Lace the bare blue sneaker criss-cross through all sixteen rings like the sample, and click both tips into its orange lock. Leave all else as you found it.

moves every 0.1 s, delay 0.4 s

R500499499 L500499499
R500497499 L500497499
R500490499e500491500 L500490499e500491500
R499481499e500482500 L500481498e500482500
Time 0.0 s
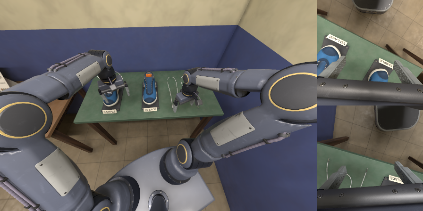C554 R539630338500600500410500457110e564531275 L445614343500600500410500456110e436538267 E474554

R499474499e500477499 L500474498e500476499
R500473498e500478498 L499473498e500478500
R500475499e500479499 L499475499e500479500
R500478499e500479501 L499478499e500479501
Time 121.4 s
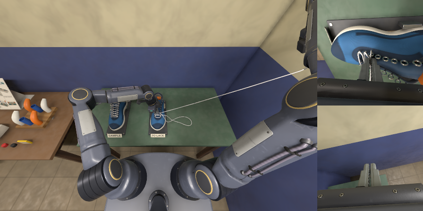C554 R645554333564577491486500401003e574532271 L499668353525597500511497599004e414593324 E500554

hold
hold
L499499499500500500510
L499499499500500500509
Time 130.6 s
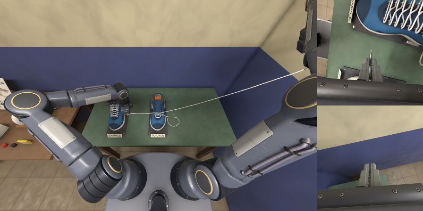C554 R645554333564577491486500401003e575532272 L446652344494600500481499598004e395567294 E500554

L468446497499503507500e508478476
L467447497499503507500e509480478
L465449497499502508500e509483480
L462449496499502509500e509485482
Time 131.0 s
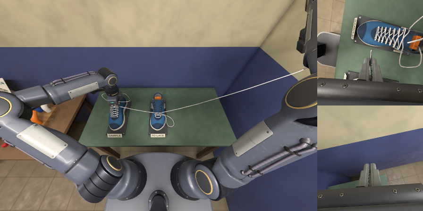C554 R645554333564577491486500401003e575532272 L431626343484599498486499599004e396556282 E500554

L460452495498501509500
L457453494498500510500
L455457494499500511500
L452458493499500512500e513488488
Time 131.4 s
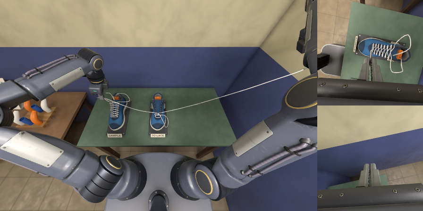C554 R645554333564577491486500401003e575532272 L417605342473596498490500599004e400548273 E500554

L451460492499499513500e512490491
L452460492499498513500
L451461492499498513500
L452463492498499512500
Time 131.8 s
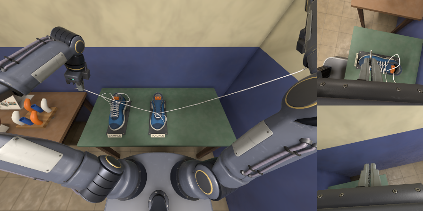C554 R645554334564577491486500401003e575532272 L398587340459591496490500599004e404543267 E500554

L454463493498499511500
L457465493499499510500
L460468493500499508500
L469474494500500506500
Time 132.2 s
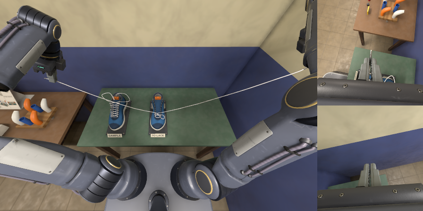C554 R645554334564577491486500401003e575532272 L380572337446584493488500599004e407541265 E500554

L482485497500500503500
hold
L499499498
hold
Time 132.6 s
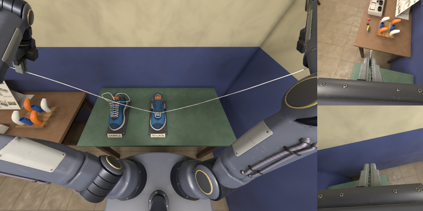C554 R645554334564577491486500401003e575532272 L363559335437577492487500599004e407541266 E500554

hold
hold
hold
R499504499500501501500 L503501499501498500500
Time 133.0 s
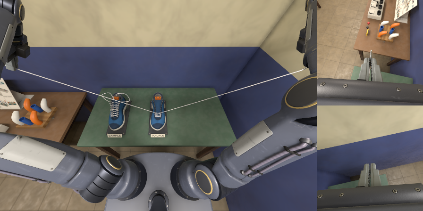C554 R645554333563577491486500401003e575532272 L362558335437577491487500599004e407541267 E500554

R493526500502505505500 L522507501504492497500
R487552501504510510500 L544514503508485493500e510495506
R484565502505512513500 L556517504510481491500e515492506
R483568502506513514500 L558517502510480491500e515493505
R481568502506513515500 L558518502510480491500e511495505
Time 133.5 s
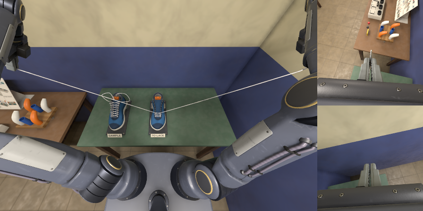C554 R644558334561578490483500401003e575532272 L366560335438578490482498598004e407541268 E500554

R481565502506512514500 L555517502510481491500
R480567502506512514500 L555518502511480490500
R480568502506513514500 L555518502511480490500
R481565502505512514500 L553517502511480490500
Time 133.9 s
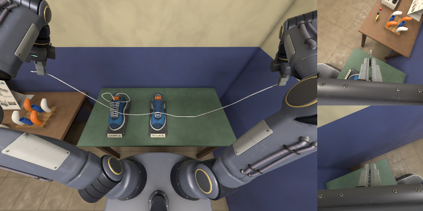C554 R637586335543589487465503406003e576533273 L388567337451586487455488589004e412538269 E500554

R481565503505512514500 L553517502510480490500
R481567503506513514500 L553517501510480490500
R481565502506513514500 L552517501511481491500
R480566501506513513500 L552517501511480491500
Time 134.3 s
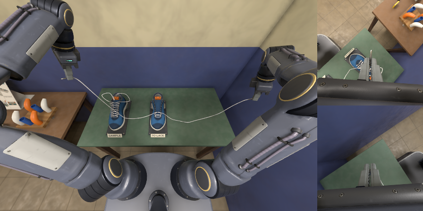C554 R628618337519597488446500416003e578535278 L414576338468594489428483567004e415537270 E500554

R479562500505513512500e510519524 L549517500510479491500
R477557497504517510500e508517522 L544520501509477492500
R474552494503520508500e507515518 L539523502508475493500
R472543489502524505500e502509512 L531527503506473495500
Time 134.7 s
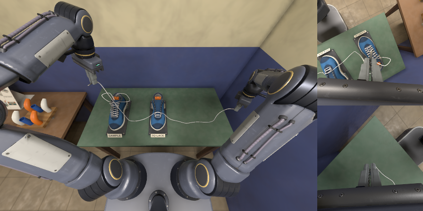C554 R620645338499600494432495427003e582541288 L435583339482598496410485542004e416536269 E500554

R469536484500527502500 L524530502504471496500
R467529481498530500500 L518531502503470497500
R465526479497532499500 L516532502502469498500e499505515
R466525479497533498500 L516532501501469498500
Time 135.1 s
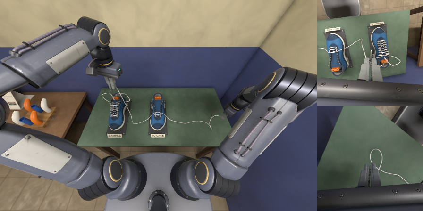C554 R609666335488599500413489451003e585547295 L451593340490600501401490505004e418536270 E500554

R465525479497532498500 L516533500501468498500
R465524479497532499500 L516533499502468498500
R464524480497532499500 L517533498502468498500
R464522485497530498500 L518532498501469498500
